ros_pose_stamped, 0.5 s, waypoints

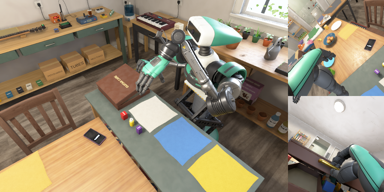R 340 -394 906, 85 32 -41, 40 9 91, 3, tips 15 34 124, 23 53 125, 6 52 125, -10 42 56, -22 41 51. L 535 174 1244, 0 -1 -100, -100 0 0, 96, tips 15 12 123, 21 -106 124, 4 -106 125, -13 -107 122, -28 -104 102. Base. Camera 807 680 1717, -31 -66 -68, -89 46 -4
right_pose: {position: {x: 0.3400, y: -0.3945, z: 0.9062}, orientation: {x: 0.498, y: 0.676, z: 0.455, w: 0.296}}
right_gripper: {position: 0.0031}
right_thumb: {thumb_x: 0.0151, thumb_y: 0.0345, thumb_z: 0.1238}
right_index: {index_x: 0.0234, index_y: 0.0534, index_z: 0.1249}
right_middle: {middle_x: 0.0062, middle_y: 0.0517, middle_z: 0.1251}
right_ring: {ring_x: -0.0101, ring_y: 0.0421, ring_z: 0.0562}
right_little: {little_x: -0.0218, little_y: 0.0413, little_z: 0.0508}
left_pose: {position: {x: 0.5346, y: 0.1739, z: 1.2441}, orientation: {x: 0.706, y: -0.708, z: 0.003, w: 0.001}}
left_gripper: {position: 0.0960}
left_thumb: {thumb_x: 0.0151, thumb_y: 0.0120, thumb_z: 0.1231}
left_index: {index_x: 0.0211, index_y: -0.1057, index_z: 0.1242}
left_middle: {middle_x: 0.0040, middle_y: -0.1062, middle_z: 0.1253}
left_ring: {ring_x: -0.0125, ring_y: -0.1069, ring_z: 0.1215}
left_little: {little_x: -0.0281, little_y: -0.1044, little_z: 0.1022}
base: {forward: 0.0000, left: 0.0000, turn_left: 0.000}

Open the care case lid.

right_pose: {position: {x: 0.3594, y: -0.3914, z: 0.9665}, orientation: {x: 0.518, y: 0.695, z: 0.422, w: 0.266}}
right_gripper: {position: 0.0000}
right_thumb: {thumb_x: 0.0162, thumb_y: 0.0496, thumb_z: 0.1187}
right_index: {index_x: 0.0218, index_y: 0.0461, index_z: 0.1221}
right_middle: {middle_x: 0.0055, middle_y: 0.0435, middle_z: 0.1209}
right_ring: {ring_x: -0.0105, ring_y: 0.0416, ring_z: 0.0568}
right_little: {little_x: -0.0214, little_y: 0.0413, little_z: 0.0507}
left_pose: {position: {x: 0.5338, y: 0.1736, z: 1.2444}, orientation: {x: 0.706, y: -0.708, z: 0.003, w: 0.001}}
